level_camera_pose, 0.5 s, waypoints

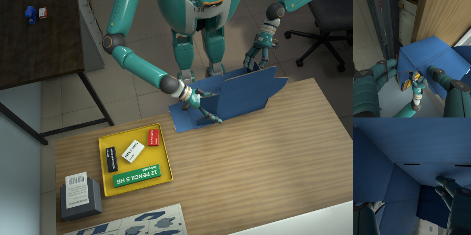R 111 953 550, 82 55 -19, 4 26 96, 99, tips 0 -59 146, 12 56 147, -12 58 147. L 272 916 733, -35 64 -68, 32 -61 -73, 66, tips 0 43 146, 12 -40 146, -12 -40 146. Base. Camera 1774, -5 88 48, 100 6 0
R528738387582555481504526596099t500500500i500500500m500500500 L568729433465564432532439427066t500500500i500500500m500500500 B500500500

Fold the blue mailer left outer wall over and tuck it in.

R528741388581555479505529596100i500504501m500501500 L570727426463555425523427435054t500492499i500506500m500507500
